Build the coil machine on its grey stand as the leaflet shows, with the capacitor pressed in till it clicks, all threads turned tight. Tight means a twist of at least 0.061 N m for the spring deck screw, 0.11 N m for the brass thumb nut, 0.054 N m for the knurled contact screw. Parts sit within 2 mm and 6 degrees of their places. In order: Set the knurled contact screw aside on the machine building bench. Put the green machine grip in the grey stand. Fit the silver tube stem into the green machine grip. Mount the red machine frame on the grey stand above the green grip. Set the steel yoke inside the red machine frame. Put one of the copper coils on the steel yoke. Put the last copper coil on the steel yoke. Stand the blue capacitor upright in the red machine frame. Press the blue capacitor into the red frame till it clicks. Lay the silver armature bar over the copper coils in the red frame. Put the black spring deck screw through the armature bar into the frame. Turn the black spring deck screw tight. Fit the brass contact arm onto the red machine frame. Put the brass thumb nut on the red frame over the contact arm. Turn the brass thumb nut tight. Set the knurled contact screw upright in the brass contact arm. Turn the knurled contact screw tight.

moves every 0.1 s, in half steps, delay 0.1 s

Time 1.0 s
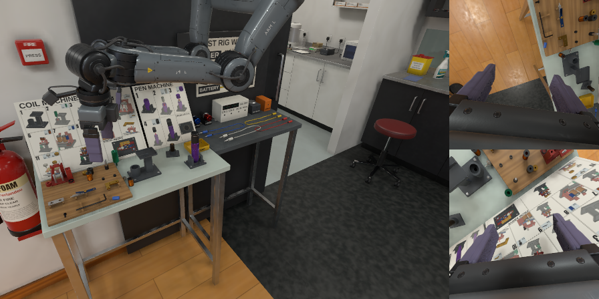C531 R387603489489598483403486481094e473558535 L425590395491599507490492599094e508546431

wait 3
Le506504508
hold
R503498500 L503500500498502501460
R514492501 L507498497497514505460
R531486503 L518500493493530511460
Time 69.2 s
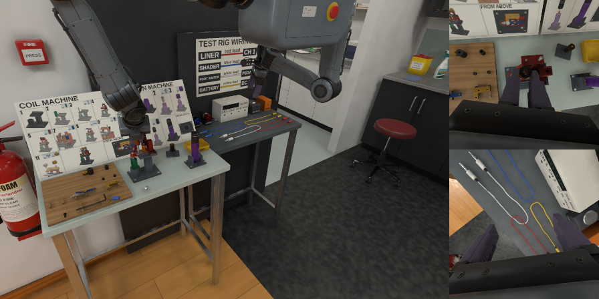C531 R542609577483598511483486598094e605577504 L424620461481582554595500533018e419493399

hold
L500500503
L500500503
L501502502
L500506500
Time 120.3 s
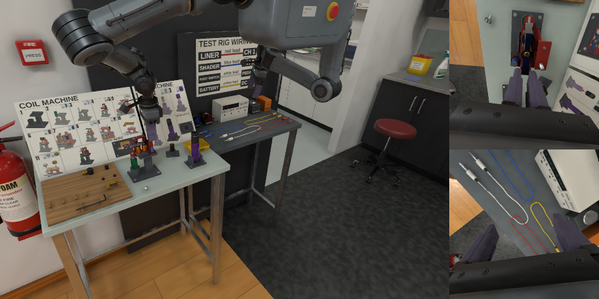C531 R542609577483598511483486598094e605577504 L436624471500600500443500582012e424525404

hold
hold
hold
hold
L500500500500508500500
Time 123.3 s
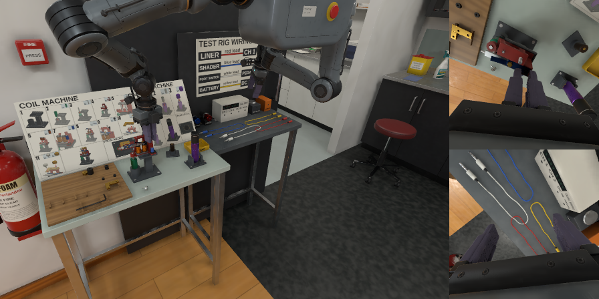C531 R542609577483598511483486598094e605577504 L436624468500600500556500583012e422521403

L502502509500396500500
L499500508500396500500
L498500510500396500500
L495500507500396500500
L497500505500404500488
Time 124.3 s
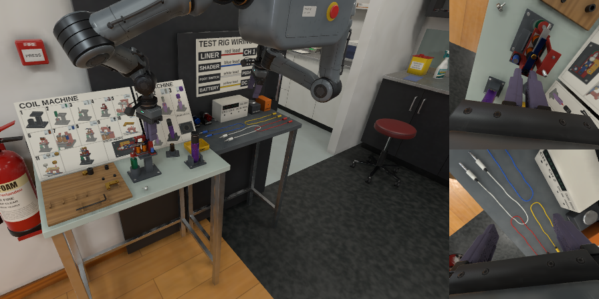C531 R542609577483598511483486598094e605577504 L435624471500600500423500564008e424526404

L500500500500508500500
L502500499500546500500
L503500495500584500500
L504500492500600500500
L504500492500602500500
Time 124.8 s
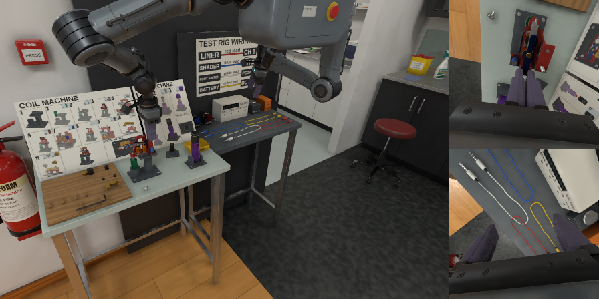C531 R542609577483598511483486598094e605577504 L436624471500600500449500586007e424525404

L501500492500604500500
L500500490498604501500
L498500491498604501500
L497500493500604500500
L494500492500604500500
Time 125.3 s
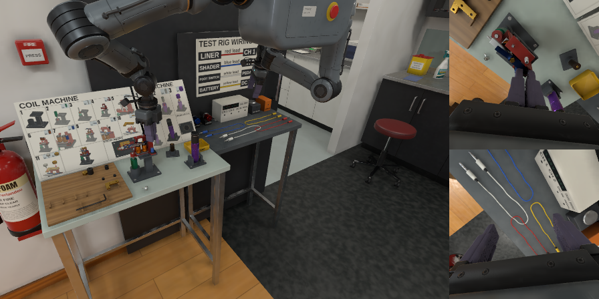C531 R542609577483598511483486598094e605577504 L436624468500600500545500589007e423521403

L493500495500604500500
L492500496500602500500
L492500496500596500500
L494500499498560501500
L497500500
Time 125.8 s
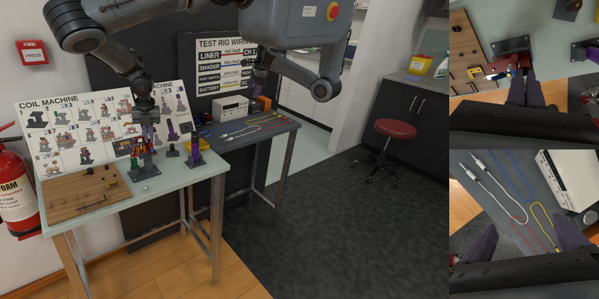C531 R542609577483598511483486598094e605577504 L434624467500600501599500512007e422518403

L500500500500502500500
hold
L500500500500500500510
L500500500500500500505
hold
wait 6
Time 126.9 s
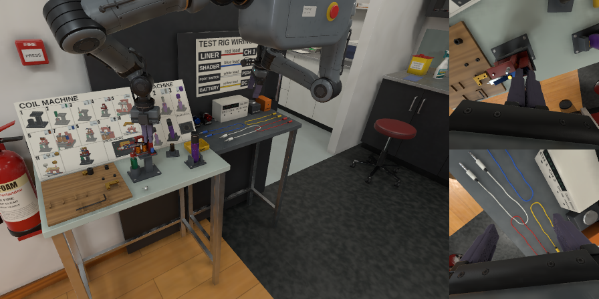C531 R542609577483598511483486598094e605577504 L434624467500600500600500503011e421518403

hold
L500500500500492500500
L503500500500456500500
L507500502500416500500
L508500504500400500500
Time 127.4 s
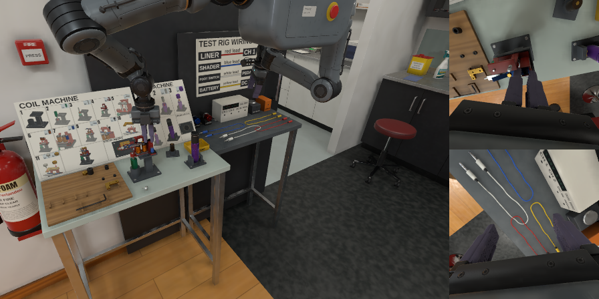C531 R542609577483598511483486598094e605577504 L434624467500600500596500527012e422519403

L508500504500396500500
L508500507500396500500
L505500509500396500500
L502500509500396500500
L501500507500398500500
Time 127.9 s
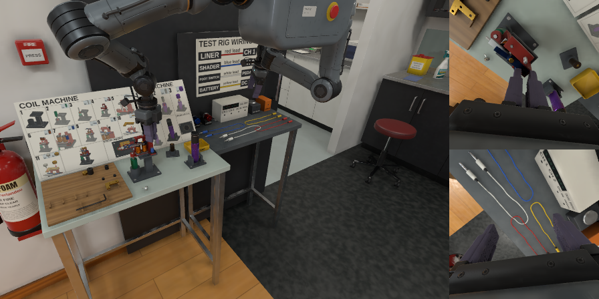C531 R542609577483598511483486598094e605577504 L436624469500600500529500596012e423522403

L500500510500398500500
L499500508500396500500
L496500508500396500500
L495502507500404500488
L498500504500440500500
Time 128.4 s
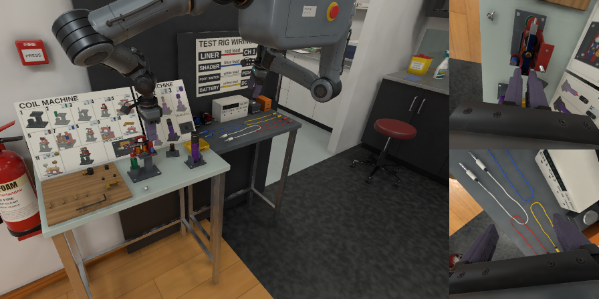C531 R542609577483598511483486598094e605577504 L435624471500600501436500577012e424525404

L500500500
hold
hold
hold
L500500500500508500500
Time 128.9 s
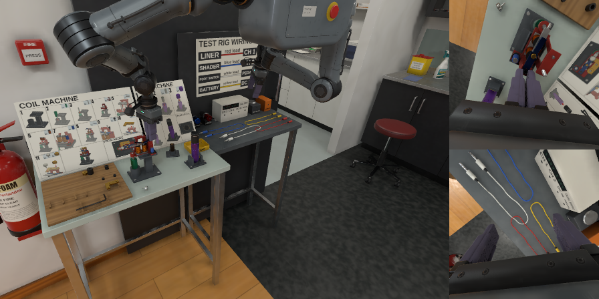C531 R542609577483598511483486598094e605577504 L435624471500600500423500564007e424526404

L500500497500544500500
L503500495500584500500
L504500492498600501500
L502500490498602501500
L501500492500604500500
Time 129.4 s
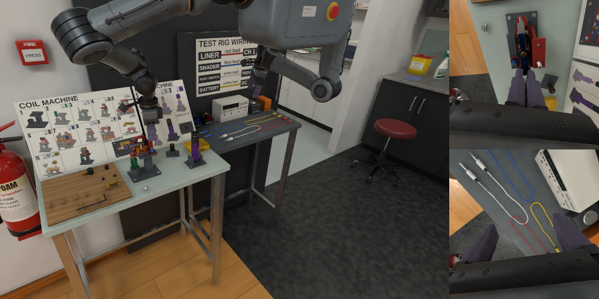C531 R542609577483598511483486598094e605577504 L436624470499600500477500597007e424524404

L498500491499604498500
L497500493500602500500
L497500493500602500500
L495500494500604500500
L493500495500604500500
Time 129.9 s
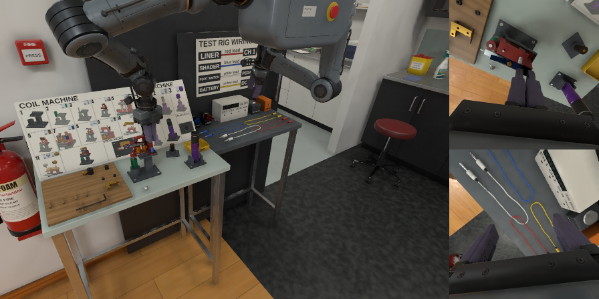C531 R542609577483598511483486598094e605577504 L435624468500600500570500572007e422521403

L492500496500604500500
L493500498500596500510
L494500499500560500506
hold
L500500500
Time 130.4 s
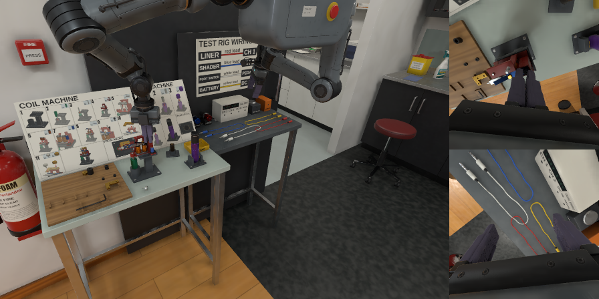C531 R542609577483598511483486598094e605577504 L434624467500600500600500503007e421518403

hold
L500500500500500500500
L500500500500494500500
L504500502500456500500
L507500502500416500500
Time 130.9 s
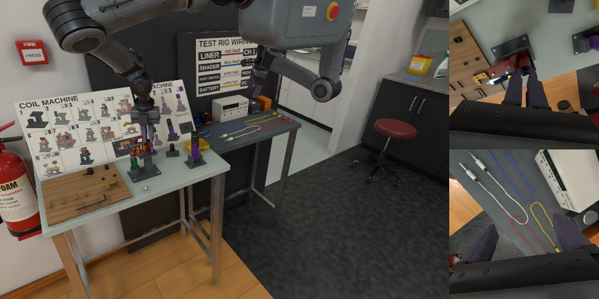C531 R542609577483598511483486598094e605577504 L434624467500600500599500510013e421518403

L508500504500400500500
L508500504500396500500
L507500505500396500500
L506500508500396500500
L503500510500396500500
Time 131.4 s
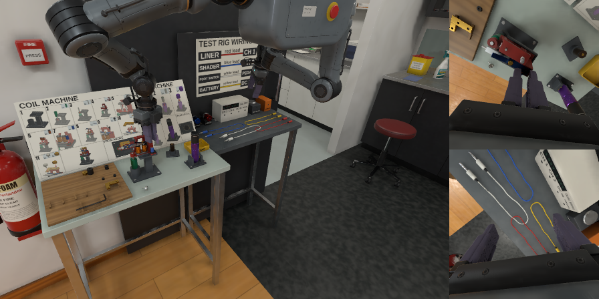C531 R542609577483598511483486598094e605577504 L436624468500600500548500588013e422521403

L502500509500396500500
L499500508500396500500
L498500507500396500500
L496500508500396500500
L495500507499404498487
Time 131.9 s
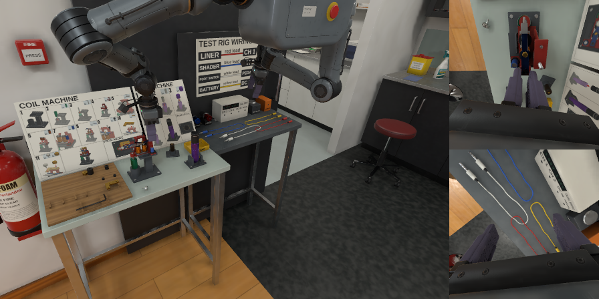C531 R542609577483598511483486598094e605577504 L436624471500600501451499587013e424524403

L497500505499442498500
L500500500500480500500
L500500500
hold
hold
L500500500500508500500
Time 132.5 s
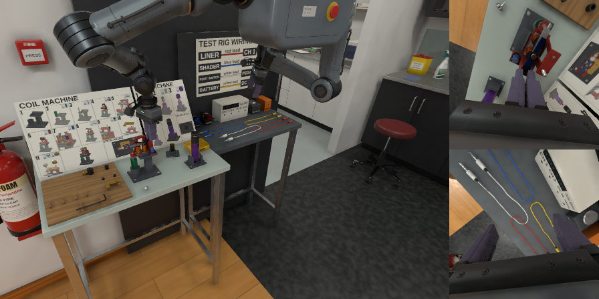C531 R542609577483598511483486598094e605577504 L435624471500600500423500564007e424526404

L502500496500546500500
L503500495500584500500
L504500492498600501500
L501500492500604500500
L501500492500604500500
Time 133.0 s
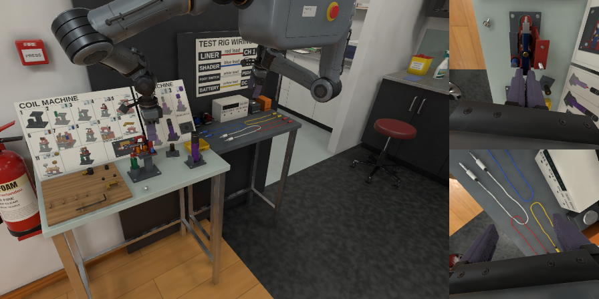C531 R542609577483598511483486598094e605577504 L436624470500600500468500595007e424524404

L498500491500602500500
L497500493500602500500
L495500494500604500500
L495500494500604500500
L493500495500604500500
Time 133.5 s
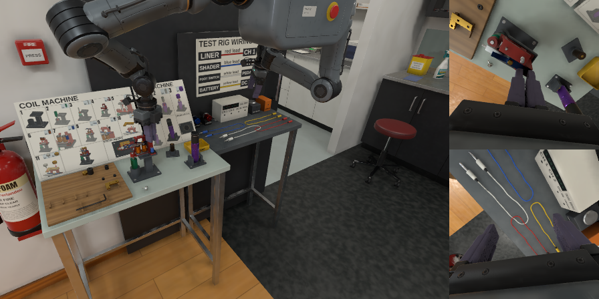C531 R542609577483598511483486598094e605577504 L436624468500600500562500578007e422520403

L492500496500604500500
L493500498500596500500
L494500499500558500500
hold
L500500500501502502500
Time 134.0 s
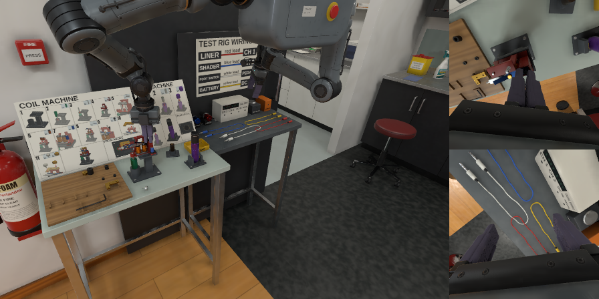C531 R542609577483598511483486598094e605577504 L434624467500600500600500504007e421518403

hold
L500500500500500500500
L500500500500500500510
L500500500500500500505
hold
hold
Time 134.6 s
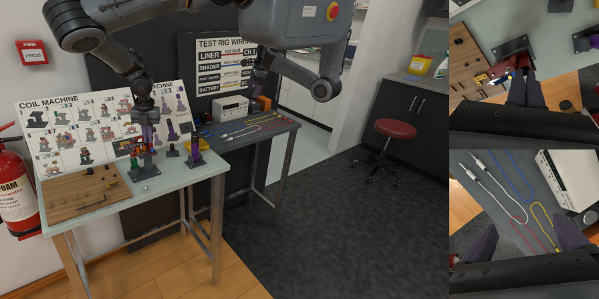C531 R542609577483598511483486598094e605577504 L434624467500600500600500503007e421518403

hold
hold
L501500502500492500500
L504500502500456500500
L507500502500416500500
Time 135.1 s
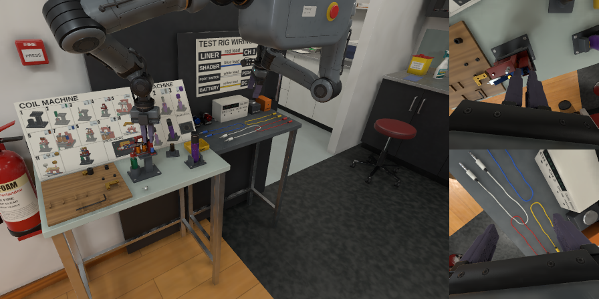C531 R542609577483598511483486598094e605577504 L434624467500600500600500506012e421518403

L508500504500400500500
L508500504500396500500
L507500505500396500500
L505500506500398500500
L503500510500396500500
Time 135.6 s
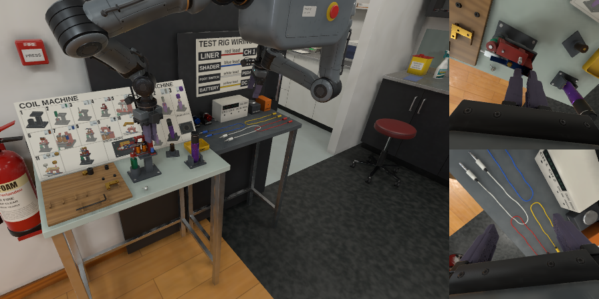C531 R542609577483598511483486598094e605577504 L436624468500600500556500583012e422521403

L502500509500396500500
L499500508500396500500
L498500507500396500500
L496500508500396500500
L495502507500404500488
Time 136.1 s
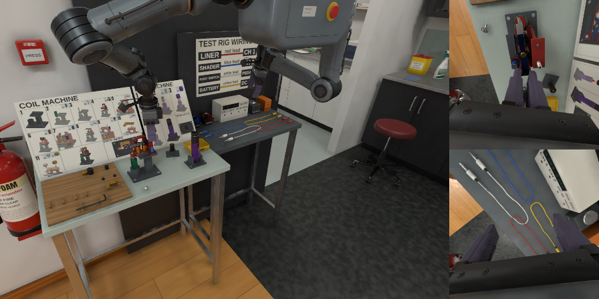C531 R542609577483598511483486598094e605577504 L436624470500600500460500592012e424525404

L498500504500442500500
L500500500500482500500
hold
L500500500500500500500
hold
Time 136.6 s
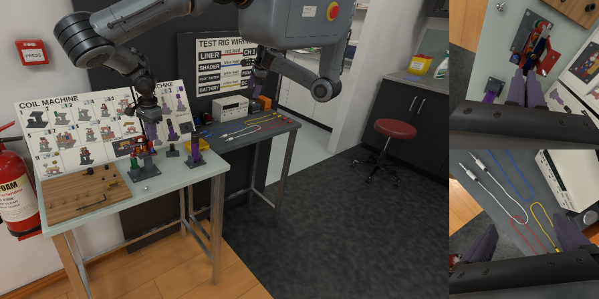C531 R542609577483598511483486598094e605577504 L435624471500600500424500564008e424526404

L500500500500508500500
L503500497500544500500
L503500495500584500500
L504500492500600500500
L501500492500602500500
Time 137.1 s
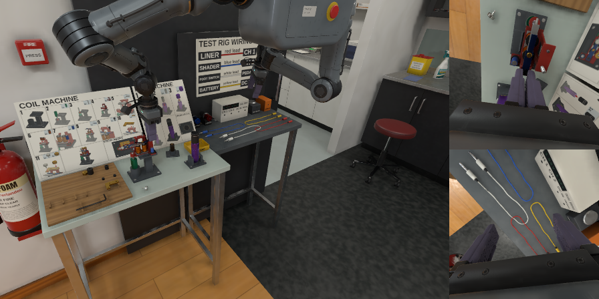C531 R542609577483598511483486598094e605577504 L436624471500600500450500586007e424525404

L501500492500604500500
L498500491498604501500
L497500493498604501500
L495500494500604500500
L494500492500604500500
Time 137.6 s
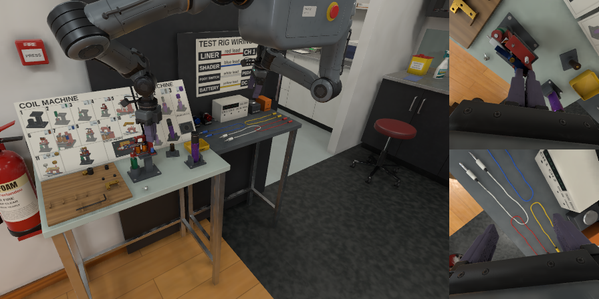C531 R542609577483598511483486598094e605577504 L436624468500600500545500589007e423521403

L493500495500604500500
L492500496500602500500
L493500498500596500510
L494500499498560501505
hold
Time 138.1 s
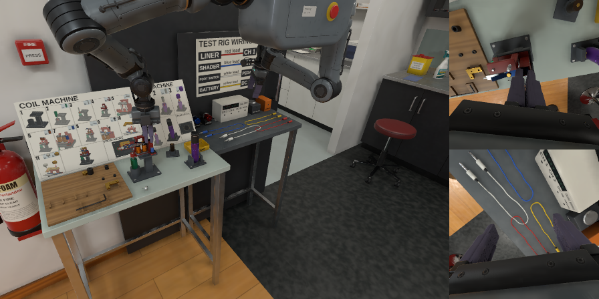C531 R542609577483598511483486598094e605577504 L434624467500600500599500512007e422518403

L500500500500502500500
hold
hold
L500500500500492500500
L503500500500456500500
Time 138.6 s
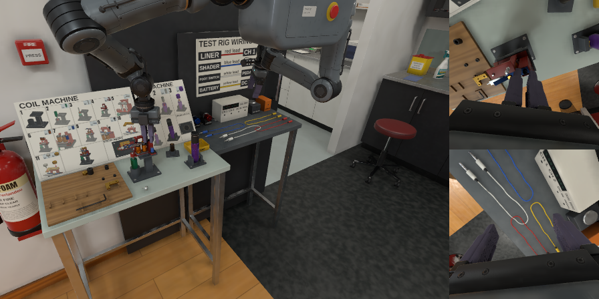C531 R542609577483598511483486598094e605577504 L434624467500600500600500503012e421519403

L507500502500416500500
L508500504500400500500
L508500504500396500500
L507500505500396500500
L506500508500396500500
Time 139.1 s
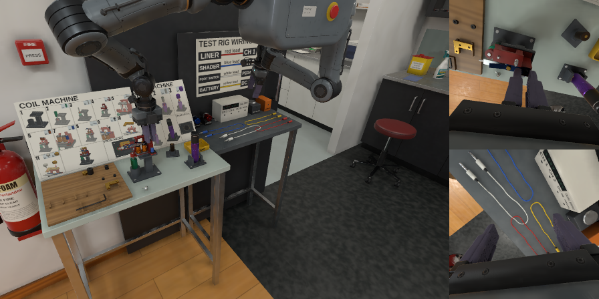C531 R542609577483598511483486598094e605577504 L435624468500600500564500577012e422521403

L503500510500396500500
L502500509500396500500
L499500508500398500500
L498500507500398500500
L496500508500396500500
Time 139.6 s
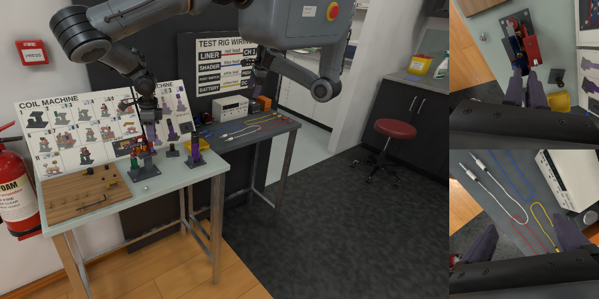C531 R542609577483598511483486598094e605577504 L436624470500600500480500598012e423524404

L495500507500402500488
L498500504500440500500
hold
hold
L500500500500508500500
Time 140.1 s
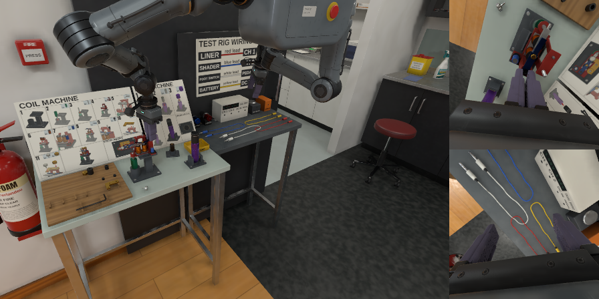C531 R542609577483598511483486598094e605577504 L435624471500600500423499564007e424526404

L500500497500544500500
L503500495500584500500
L504500492498600501500
L504500492498604501500
L501500492499604498500
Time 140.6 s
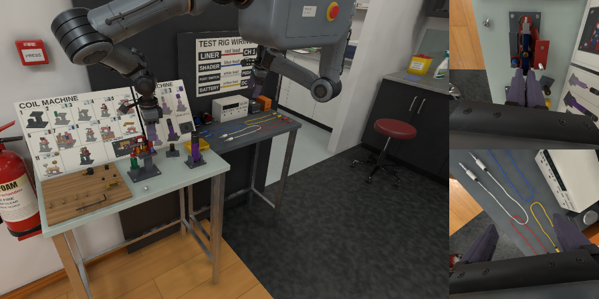C531 R542609577483598511483486598094e605577504 L436624470500600500467499594007e424524404

L498500491499604498500
L498500491500604500500
L497500493500602500500
L495500494500602500500
L493500495500604500500
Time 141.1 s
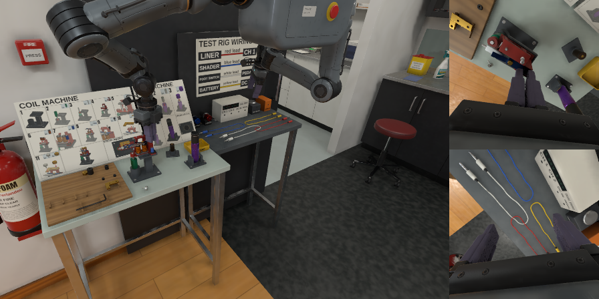C531 R542609577483598511483486598094e605577504 L436624468500600500562500578007e422521403

L492500496500604500500
L493500498500596500500
L494500499500560500500
hold
hold
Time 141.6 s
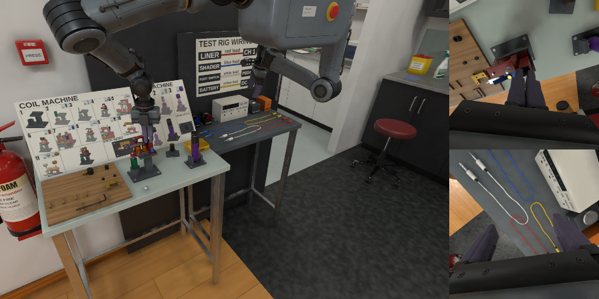C531 R542609577483598511483486598094e605577504 L434624467500600500600500504007e421518403

hold
L500500500500500500510
L500500500500500500505
hold
hold
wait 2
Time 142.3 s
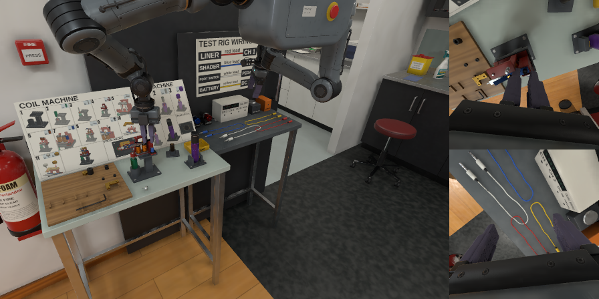C531 R542609577483598511483486598094e605577504 L434624467500600500600500503012e421518403

L503500500500476500500
L506500501500434500500
L507500502500406500500
L508500504500398500500
L507500505500396500500
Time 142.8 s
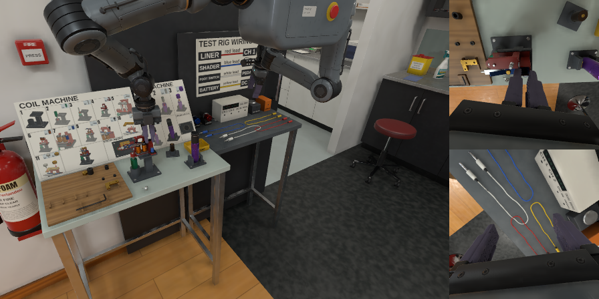C531 R542609577483598511483486598094e605577504 L435624467500600500589500545012e422519403

L506500508500396500500
L505500509500396500500
L502500509500396500500
L501500507498396501500
L499500508500396500500
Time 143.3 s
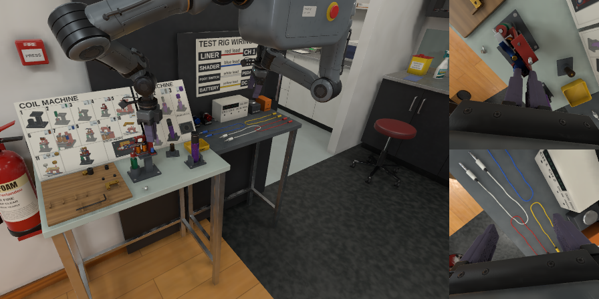C531 R542609577483598511483486598094e605577504 L436624469500600500509500600012e423523403

L496502508500398500500
L495500507500398500500
L498500507500420500488
L498500501500462500500
hold
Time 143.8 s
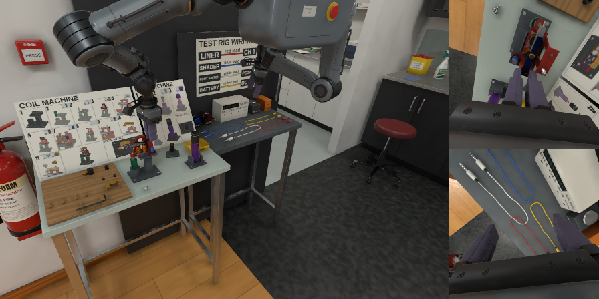C531 R542609577483598511483486598094e605577504 L435624471500600500426500567012e424526404

L500500500
hold
hold
L502500499500524500500
L503500497500566500500
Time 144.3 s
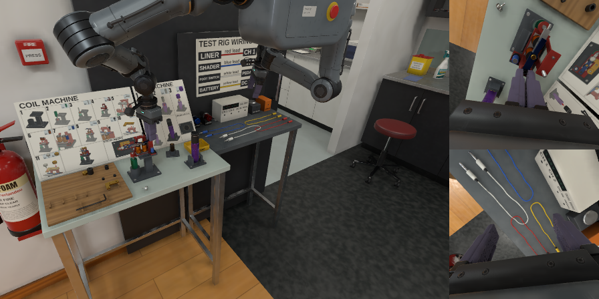C531 R542609577483598511483486598094e605577504 L435624471500600500425500566006e424526404

L503502495500594500500
L504502492500602500500
L501502492500604500500
L501502492500604500500
L498502491500604500500
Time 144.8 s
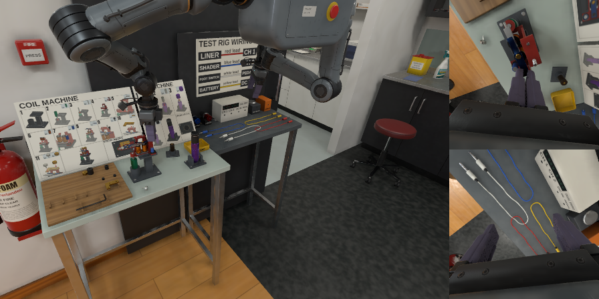C531 R542609577483598511483486598094e605577504 L436624469500600501507499600006e423523403

L497502493498604501500
L495502494498602501500
L493502495500602500500
L493502495500604500500
L492502496500604500500
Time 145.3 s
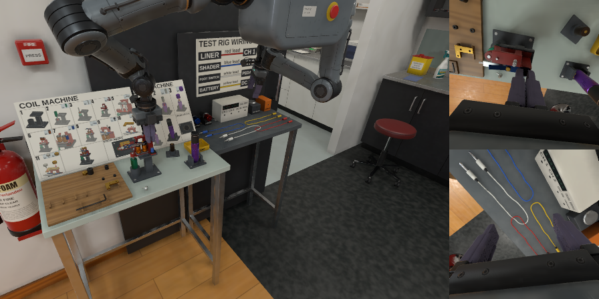C531 R542609577483598511483486598094e605577504 L435624467500600500592500539006e422519403

L493502498500580500510
L496502498500538500506
hold
hold
hold
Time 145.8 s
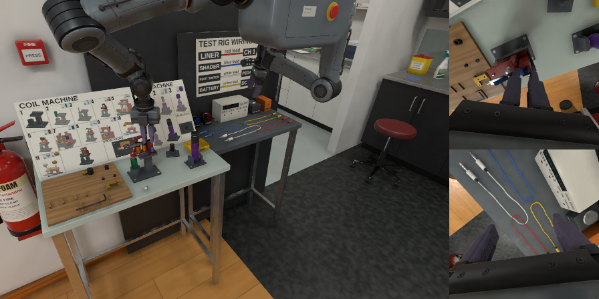C531 R542609577483598511483486598094e605577504 L434624467500600501600500503015e421518403

hold
L501500502498474501500
L504500502498432501500
L508502504500406500500
L508502504500398500500
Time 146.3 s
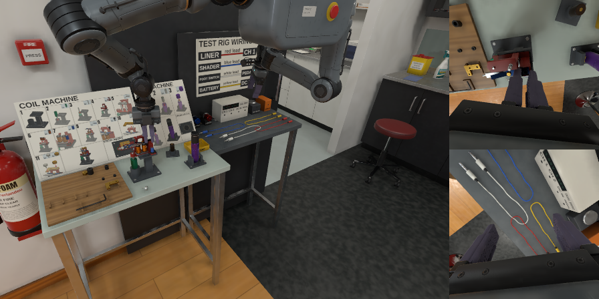C531 R542609577483598511483486598094e605577504 L434624467500600500593500536012e422519403

L508500507500396500500
L506500508500396500500
L503500507500396500500
L502500509500396500500
L501502507500396500500
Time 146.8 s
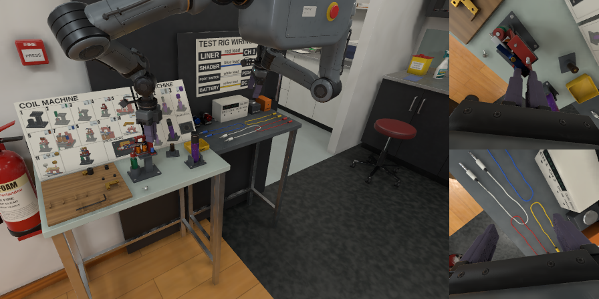C531 R542609577483598511483486598094e605577504 L436624469500600500519500598012e423522403

L499502508500396500500
L498500507500398500500
L496502508500398500500
L497500505500420500488
L498500504500462500500
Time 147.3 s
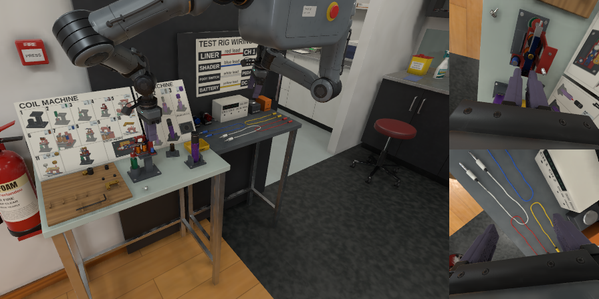C531 R542609577483598511483486598094e605577504 L435624471500600500430500571012e424526404

hold
hold
hold
hold
L502500499500524500500
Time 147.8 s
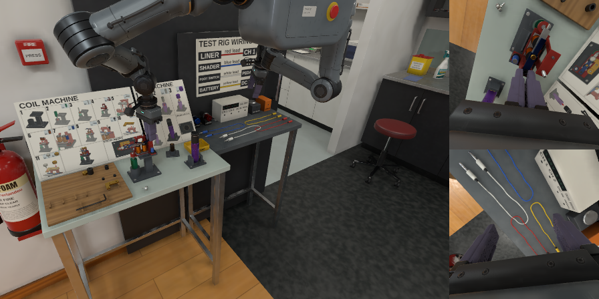C531 R542609577483598511483486598094e605577504 L435624471500600500424500564007e424526404

L505502496500566500500
L505502493500594500500
L504502492500602500500
L502502490500604500500
L500502490500604500500
